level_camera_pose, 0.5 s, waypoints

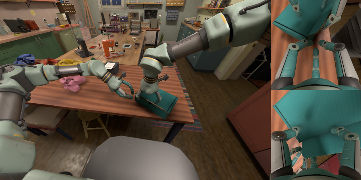R 71 376 348, 4 98 20, -11 21 -97, 78, tips 0 -48 146, 40 33 146, -40 9 146. L -31 387 369, 73 67 -16, 14 -38 -92, 21, tips 0 19 147, 16 -9 147, -15 -9 146. Base. Camera 468, 0 68 73, 100 0 0
R518594337504598520489521403078t500500500i500500500m500500500 L492597342573567484514462408021t500500500i500500500m500500500 B500500500

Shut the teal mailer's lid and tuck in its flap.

R519585338516598514507513401081i502498501m497509501 L493601342573567484515462409021t500499500i500499500
